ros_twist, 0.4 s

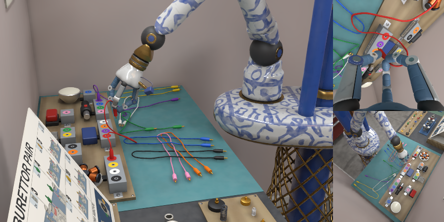R 568 196 960, 51 13 -85, 79 34 52, 11, tips 0 -26 148, 7 -4 138, -6 -4 138. Base. Camera 351 1390 1476, 4 -91 -41, -100 -4 1

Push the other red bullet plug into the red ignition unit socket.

twist: {linear: {x: 0.052, y: 0.056, z: -0.080}, angular: {x: 0.08, y: -0.13, z: 0.00}}
gripper: {position: 0.020}
thumb: {thumb_x: 0.000, thumb_y: 0.000, thumb_z: 0.000}
index: {index_x: 0.000, index_y: 0.000, index_z: 0.000}
middle: {middle_x: 0.000, middle_y: 0.000, middle_z: 0.000}
cmd_vel: {linear: {x: 0.000, y: 0.000}, angular: {z: 0.000}}
